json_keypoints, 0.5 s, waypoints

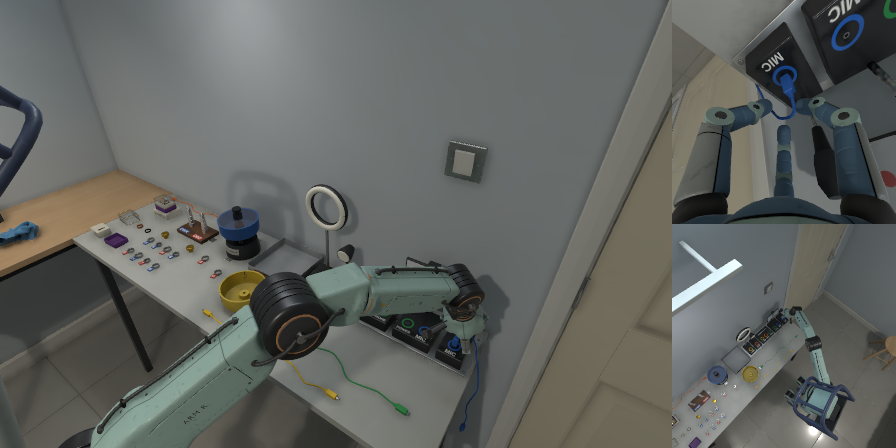R 652 -338 94, 45 -7 -89, 83 42 38, 32, tips 0 -24 147, 21 12 147, -21 12 147. Base. Camera -35 -437 818, 68 48 -54, 57 -82 -1
{"arm": {"points": [599.0, -329.8, 201.5, 631.0, -348.5, 84.4, 673.9, -326.8, 104.2], "thumb": [0.0, -24.1, 146.9], "index": [20.6, 11.9, 146.9], "middle": [-20.8, 12.0, 146.8]}, "base": [0.0, 0.0, 0.000]}

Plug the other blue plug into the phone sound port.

{"arm": {"points": [607.1, -331.1, 179.5, 640.7, -349.6, 62.9, 683.1, -328.0, 83.2], "index": [20.7, 11.9, 146.9], "middle": [-20.6, 11.9, 146.7]}, "base": [-0.2, 0.0, 0.000]}
